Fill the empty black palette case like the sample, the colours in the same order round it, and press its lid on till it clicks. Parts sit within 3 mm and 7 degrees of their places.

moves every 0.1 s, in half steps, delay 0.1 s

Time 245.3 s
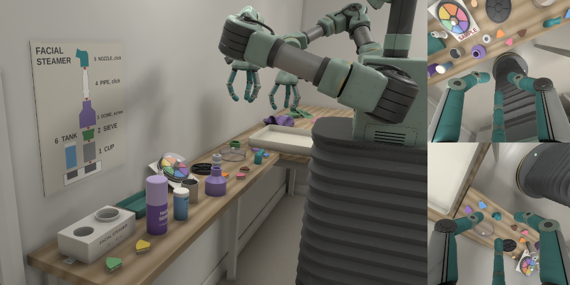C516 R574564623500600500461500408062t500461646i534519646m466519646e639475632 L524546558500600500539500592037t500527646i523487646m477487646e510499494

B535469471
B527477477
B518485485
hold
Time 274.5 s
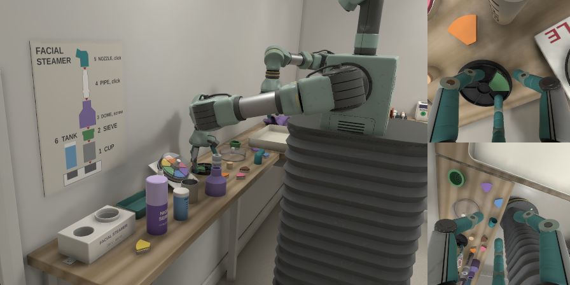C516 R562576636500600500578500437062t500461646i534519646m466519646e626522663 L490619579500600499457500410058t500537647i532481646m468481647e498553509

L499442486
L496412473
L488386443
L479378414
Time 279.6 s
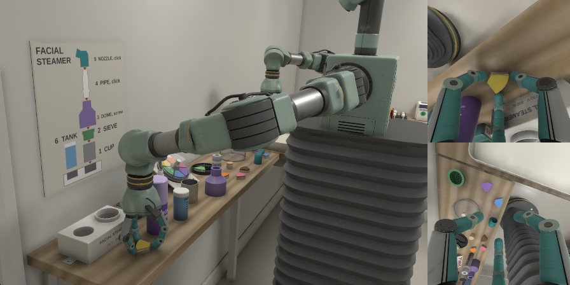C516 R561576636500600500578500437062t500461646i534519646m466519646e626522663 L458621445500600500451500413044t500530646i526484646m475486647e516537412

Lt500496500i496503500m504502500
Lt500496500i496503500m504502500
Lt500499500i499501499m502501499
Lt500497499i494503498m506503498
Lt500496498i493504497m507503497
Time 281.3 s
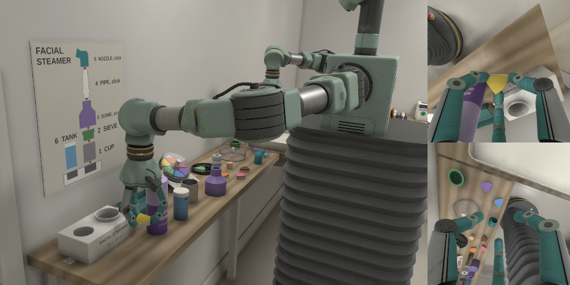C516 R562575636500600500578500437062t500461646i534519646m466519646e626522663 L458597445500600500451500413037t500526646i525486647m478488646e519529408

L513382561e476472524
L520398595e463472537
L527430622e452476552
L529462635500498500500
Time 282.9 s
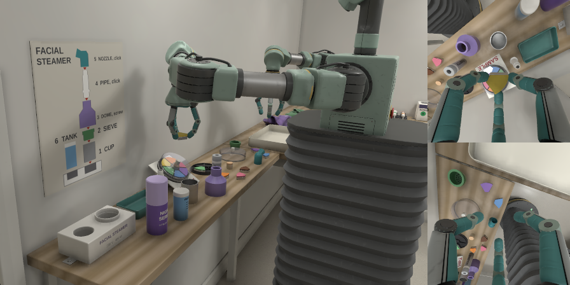C516 R562576636500600500578500437062t500461646i534519646m466519646e626522663 L475574533500600499454499411037t500526646i525486647m478487647e489524465

L529546638502498499500
L529576638
L528604637
L528618634
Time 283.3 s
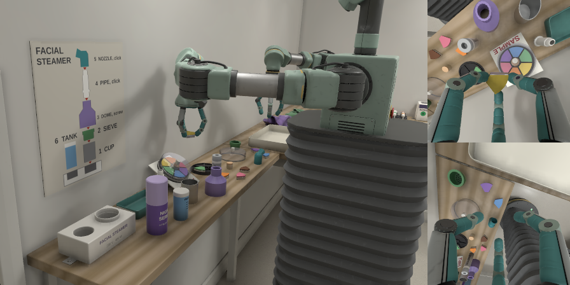C516 R562576636500600500578500437062t500461646i534519646m466519646e627522663 L480584563501600499455500411037t500526646i525486647m478487647e490532496

L524624616501498502500
L521622593
L512602557
L506578526
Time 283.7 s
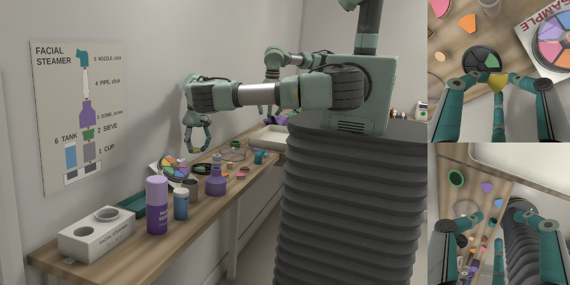C516 R562576637500600500578500437062t500461646i534519646m466519646e626522663 L485607584501600499456499410037t500526646i525486647m479487647e499545516

L501542504
L500518497
hold
hold
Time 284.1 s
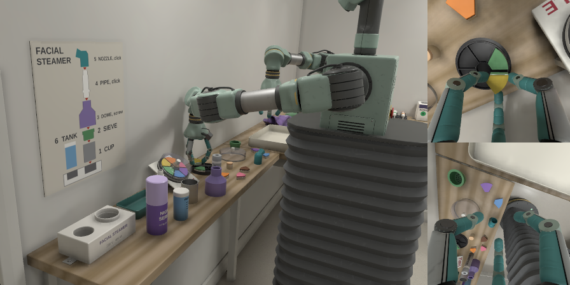C516 R562576636500600500578500438062t500461646i534519646m466519646e626522663 L485615586500600500456500410037t500526646i525486647m479487647e501549518

hold
hold
hold
L499498493
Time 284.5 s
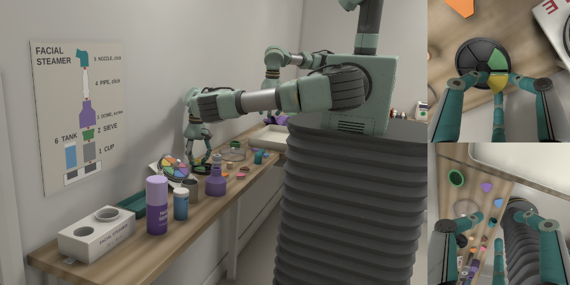C516 R562576636500600500578500437062t500461646i534519646m466519646e626522663 L485615586500600500456500410037t500526646i525486647m479487647e501549518

hold
hold
hold
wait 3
L502504499
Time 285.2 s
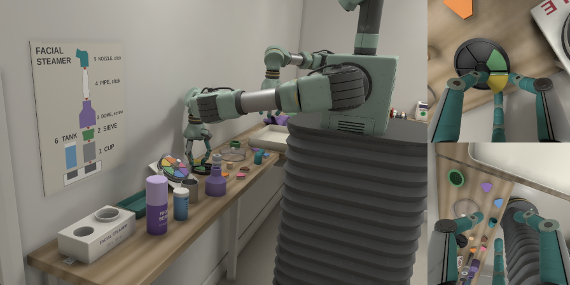C516 R562576636500600500578500437062t500461646i534519646m466519646e626522663 L485615586500600500456500410037t500526646i525486647m479487647e500549517

L501512502
L501516502
L501514502
L502510499
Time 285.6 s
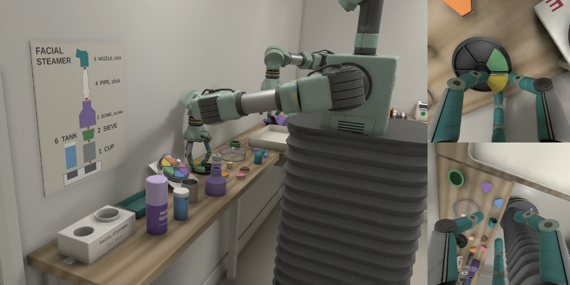C516 R562576636500600500578500437062t500461646i534519646m466519646e626522663 L485618586500600500456500410037t500526646i525486647m479487647e501550518

L500508497
hold
hold
L502500496
hold
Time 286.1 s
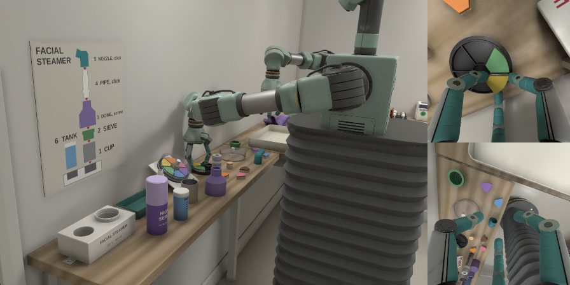C516 R562576636500600500578500437062t500461646i534519646m466519646e626522663 L484619587500600500456500410037t500526646i525486647m479487646e502551518

hold
R501504492500492500500t500502500i498499500m502499500 Lt500499500i495502499m503501499
R500518487500484500500t500506499i492496499m508496499 Lt500499500i499500500m500500501
R501548482500476500500t500502500i497498500m503498500 Lt500502500i501499500m499499500
R501578482500472500500i501500500m499500500 Lt500503500i502499500m497498500
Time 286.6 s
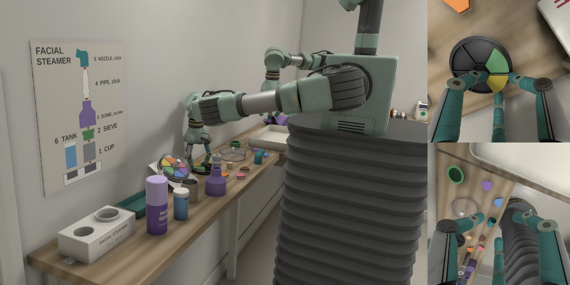C516 R562579635500600500583500444052t500465646i529517646m471517646e626524664 L485619587500600500456500410039t500527646i526485647m479487647e502551518

R502602486500478500500t500498501 Lt500504500i503498500m496498500
R501614492 L500496497t500502500
R502620496e493552498 L502486496i501500500m496498501
R500616497 L501470494m496498501
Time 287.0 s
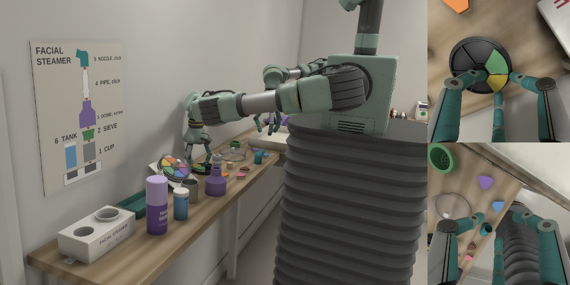C516 R562600633500600500588500452058t500463647i532518646m468518646e625533663 L484619586500600500456500410045t500530646i529484647m476486646e502551518

R500596497 L499434483t500501500i499500499m497498500
R502572496 L497400464
R502540496 L491374428
R502516496 L486368393t500501500
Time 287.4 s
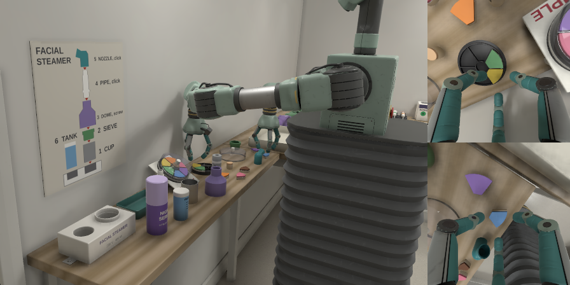C516 R562615633500600500588500452058t500463647i532518646m468518646e624539663 L484606583500600500456500410047t500531646i528484646m473484646e498545515

L482378366
L482398353
L481432349
L479464350
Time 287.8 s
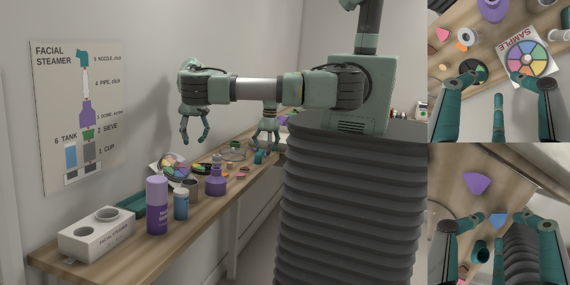C516 R561616633500600500588500452058t500463647i532518646m468518646e624540663 L480584556499600500456500410048t500532646i528484646m473484646e489530485

L479488350
L481496351
L481498361
L485498379
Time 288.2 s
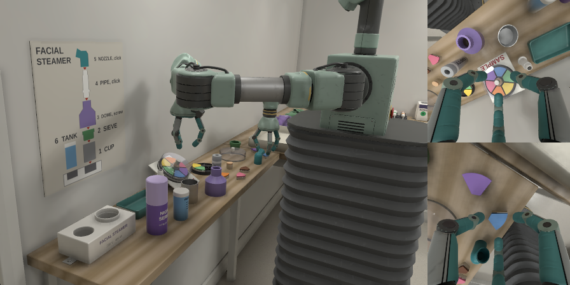C516 R561616633500600500588500452058t500463647i532518646m468518646e624540663 L476583529500600500456500410048t500532646i528484646m473484646e490529459

R502498499 L489498416
L495498453
L499498480
hold
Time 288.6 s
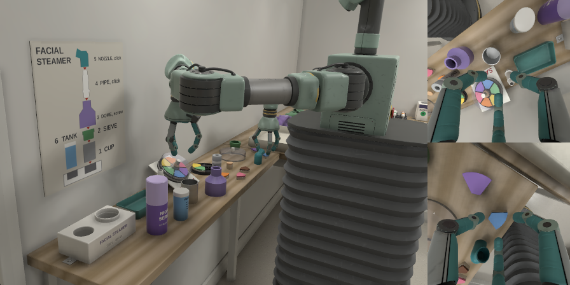C516 R561616633500600500588500452058t500463647i532518646m468518646e624540663 L475583517500600500456500410048t500532646i528484646m473484646e492529449

L502498499
hold
hold
hold
hold
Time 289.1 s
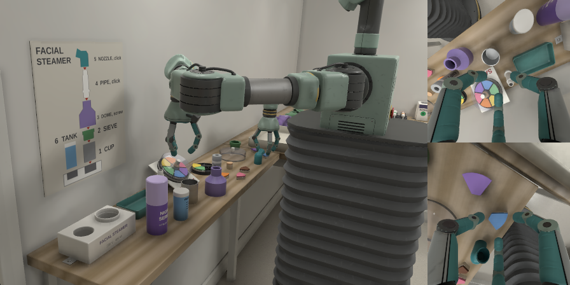C516 R561616633500600500588500452058t500463647i532518646m468518646e624540663 L475583517500600500456500410048t500532646i528484646m473484646e492529449

L503498500
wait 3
L502498499
hold
hold
R503510500t500505500i496498501m504498501
R501524502
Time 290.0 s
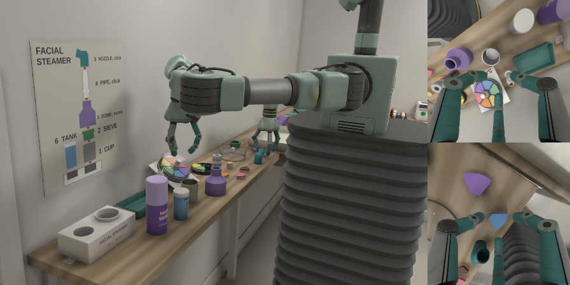C516 R561616633500600500588500452058t500463647i532518646m468518646e624540663 L475583517500600500456500410048t500532646i528484646m473484646e492529449

R503528500t500506500i496498500m504498500
R502520499t500505500i495497500m505497500
Rt500505500i495497500m505497500
Rt500505500i495498500m505498500
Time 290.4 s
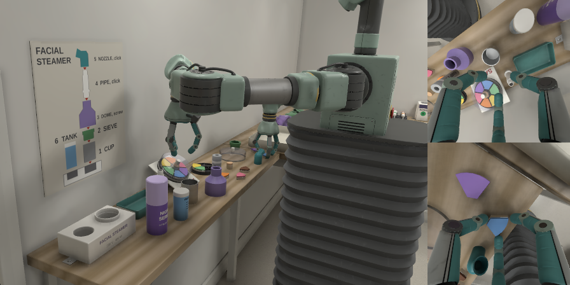C516 R562621634500600500588500452043t500471647i526515647m474515647e623543662 L475583517500600500456500410048t500532646i528484646m473484646e492529449

Rt500505500i495497500m505497500
Rt500502499i497498499m503498499
Rt500505498i494496497m506496497
Ri494496497m506496497
Rt500506498
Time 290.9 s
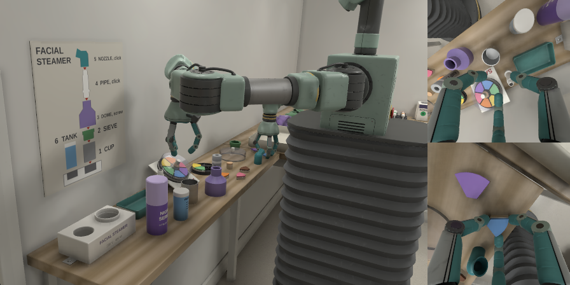C516 R562621633500600500588500452039t500473647i523514647m477514647e623543662 L475583517500600500456500410048t500532646i528484646m473484646e492529449

Rm503496499
Ri497496499
hold
hold
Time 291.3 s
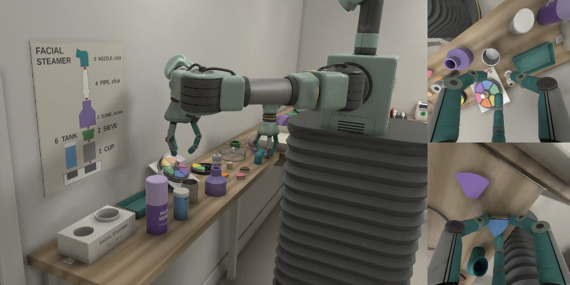C516 R562621634500600500588500452037t500473647i522514646m478514646e623543662 L475583517500600500456500410048t500532646i528484646m473484646e492529449

R502486499
R502470499
R499438498
R495412494i497495499m503495499
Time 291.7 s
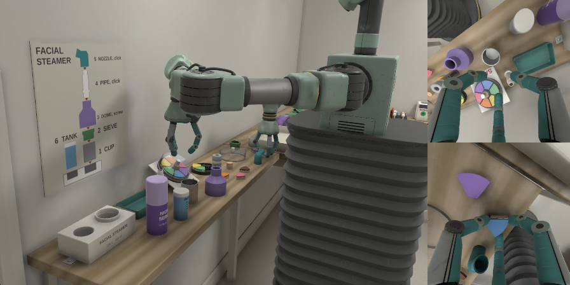C516 R562619634500600500588500452037t500473647i522514646m478514646e624542662 L475583517500600500456500410048t500532646i528484646m473484646e492529449

R481404479500504500500
R461420462502510499500 L502498499
R434452437502514499500
R410478421500518500500
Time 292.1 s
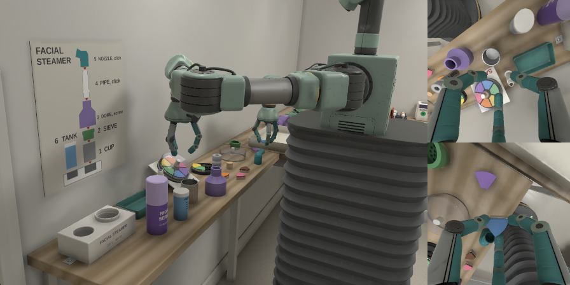C516 R558604631500600500587500450037t500473647i523513647m478513647e620536663 L475583517500600500456500410048t500532646i528484646m473484646e492529449

R396494409500522500500e359510462
R392496404500524500500
R393496402500524500500i498495498m502495498
R395496402498522501500
